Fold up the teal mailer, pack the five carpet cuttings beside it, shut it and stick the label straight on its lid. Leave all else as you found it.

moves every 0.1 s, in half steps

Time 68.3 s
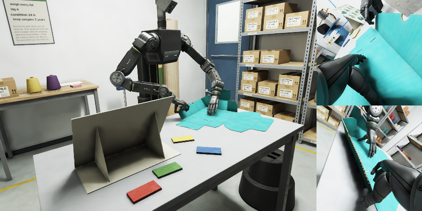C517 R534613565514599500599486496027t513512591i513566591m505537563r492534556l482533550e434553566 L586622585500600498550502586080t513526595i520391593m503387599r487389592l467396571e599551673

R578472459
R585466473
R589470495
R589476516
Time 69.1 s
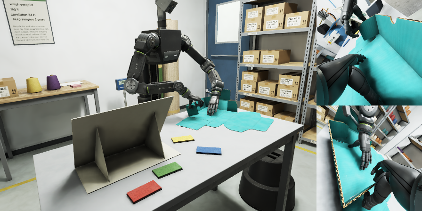C517 R557607567514599499599486496030t506510591i513566591m505538564r492534556l482533550e454565567 L586622585500600498550502586080t513526595i520391593m503387599r487389592l467396571e599551673

R524512556500500500500
R512510533t509503498
R505504513
hold
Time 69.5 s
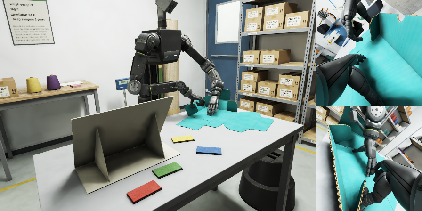C517 R560609574514599499599486497026t515513590i513566591m505537563r492534556l482533550e457568572 L586622585500600498550502586080t513526595i520391593m503387599r487389592l468396571e599551673

Rt502500500
Rt501499500
hold
Rt500498500
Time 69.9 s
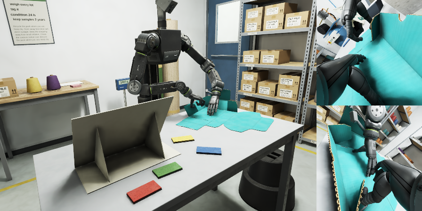C517 R560609574514599499599486496026t516513590i513566591m505537563r492534556l482533550e457568572 L586622585500600498550502586080t513526595i520391593m503387599r487389592l467396571e599551673

hold
R501502498t499498500
hold
Rt499499500
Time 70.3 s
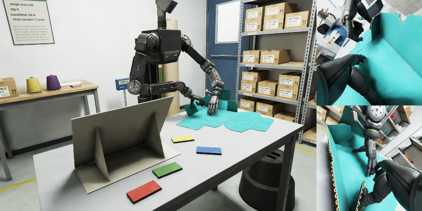C517 R560609574514599499599486496027t515512590i513566591m505537563r492534556l482533550e457568572 L586622585500600498550502586080t513526595i520391593m503387599r487389592l467396571e599551673

R503502499t499499500
Rt499499500
hold
Rt499500500
